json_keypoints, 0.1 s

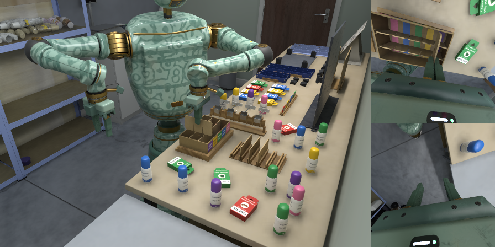R 410 -369 187, 0 1 -100, 86 51 0, 51. L 391 3 140, 0 0 -100, 61 -80 0, 2. Base. Camera 1355 -420 697, -82 31 -48, 36 93 -2
{"right": {"points": [410.3, -370.0, 306.6, 379.8, -386.9, 186.5, 440.2, -350.6, 186.8]}, "left": {"points": [391.4, 3.5, 259.7, 397.9, -5.2, 139.7, 384.7, 12.1, 139.7]}, "base": [0.0, 0.0, 0.000]}

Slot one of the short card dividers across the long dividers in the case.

{"right": {"points": [410.5, -369.7, 306.7, 379.9, -386.6, 186.5, 440.4, -350.2, 186.8]}, "left": {"points": [392.0, 3.3, 247.2, 397.8, -4.7, 127.2, 385.7, 11.2, 127.2]}}
